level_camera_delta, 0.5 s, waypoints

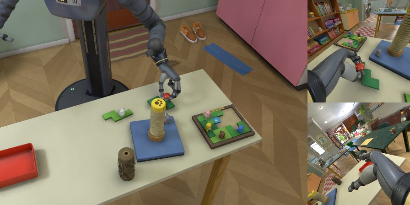R -536 691 909, 82 30 -49, -49 -9 -87, 96, tips 15 -12 123, 21 106 124, 4 106 125, -13 107 122, -28 104 102. L 91 960 953, -17 83 -53, -91 7 41, 25, tips 15 -27 124, 24 -68 126, 6 -67 125, -10 -43 56, -22 -41 51. Base. Camera 1022, 3 73 69, 100 -4 0

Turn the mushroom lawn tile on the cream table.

R500500500 L515500502499543500485t501488497i499507498m500505498r500501500l501500501 B500500500
